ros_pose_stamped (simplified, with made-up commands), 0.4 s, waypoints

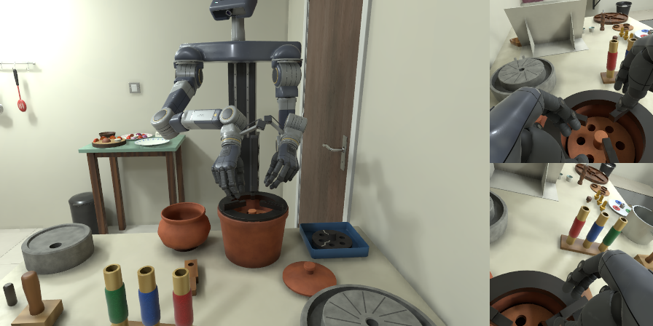R 592 71 998, 11 26 -96, 95 -31 2, 30, tips 15 24 125, 23 69 125, 7 69 125, -10 40 66, -21 39 60. L 510 157 1002, 21 -50 -84, -96 -28 -7, 29, tips 15 -24 124, 23 -69 125, 6 -69 125, -10 -40 66, -22 -39 59. Base. Camera 1388 186 1315, -95 -11 -28, -12 99 -1
right_pose: {position: {x: 0.5921, y: 0.0709, z: 0.9983}, orientation: {x: -0.801, y: -0.582, z: -0.120, w: 0.074}}
right_gripper: {position: 0.0296}
right_thumb: {thumb_x: 0.0152, thumb_y: 0.0244, thumb_z: 0.1245}
right_index: {index_x: 0.0233, index_y: 0.0690, index_z: 0.1252}
right_middle: {middle_x: 0.0068, middle_y: 0.0690, middle_z: 0.1253}
right_ring: {ring_x: -0.0099, ring_y: 0.0400, ring_z: 0.0658}
right_little: {little_x: -0.0211, little_y: 0.0392, little_z: 0.0595}
left_pose: {position: {x: 0.5096, y: 0.1568, z: 1.0018}, orientation: {x: 0.763, y: -0.582, z: 0.246, w: 0.139}}
left_gripper: {position: 0.0295}
left_thumb: {thumb_x: 0.0149, thumb_y: -0.0244, thumb_z: 0.1241}
left_index: {index_x: 0.0233, index_y: -0.0687, index_z: 0.1252}
left_middle: {middle_x: 0.0063, middle_y: -0.0690, middle_z: 0.1252}
left_ring: {ring_x: -0.0098, ring_y: -0.0402, ring_z: 0.0656}
left_little: {little_x: -0.0216, little_y: -0.0394, little_z: 0.0590}
base: {forward: 0.0000, left: 0.0000, turn_left: 0.000}

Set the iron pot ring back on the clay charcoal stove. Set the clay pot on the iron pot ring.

right_pose: {position: {x: 0.5995, y: -0.0647, z: 0.9790}, orientation: {x: -0.757, y: -0.605, z: -0.211, w: 0.129}}
right_gripper: {position: 0.0300}
right_thumb: {thumb_x: 0.0154, thumb_y: 0.0239, thumb_z: 0.1245}
right_index: {index_x: 0.0233, index_y: 0.0691, index_z: 0.1252}
right_ring: {ring_x: -0.0100, ring_y: 0.0402, ring_z: 0.0659}
right_little: {little_x: -0.0216, little_y: 0.0392, little_z: 0.0598}
left_pose: {position: {x: 0.4965, y: 0.0117, z: 0.9982}, orientation: {x: 0.678, y: -0.680, z: 0.245, w: 0.136}}
left_gripper: {position: 0.0301}
left_thumb: {thumb_x: 0.0150, thumb_y: -0.0243, thumb_z: 0.1240}
left_index: {index_x: 0.0233, index_y: -0.0693, index_z: 0.1252}
left_middle: {middle_x: 0.0063, middle_y: -0.0689, middle_z: 0.1252}
left_ring: {ring_x: -0.0099, ring_y: -0.0404, ring_z: 0.0654}
left_little: {little_x: -0.0214, little_y: -0.0394, little_z: 0.0591}
base: {forward: -0.0001, left: 0.0001, turn_left: 0.000}
